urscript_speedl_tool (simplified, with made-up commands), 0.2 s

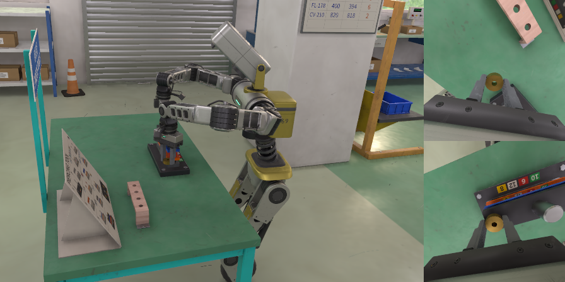R -188 707 1806, -1 100 0, 23 0 -97, 35. L -130 720 1441, 0 100 0, -82 0 58, 35. Base. Camera 861, 2 40 92, 100 -6 0

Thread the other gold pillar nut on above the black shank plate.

right: speedl(in_tool([0.000, 0.000, 0.000, 0.00, 0.00, 0.00]), a=5)
right: rq_move(254)
left: speedl(in_tool([-0.218, 0.143, -0.049, -0.02, 0.04, -0.48]), a=5)
left: rq_move(197)
set_base([0.000, 0.000, 0.00])
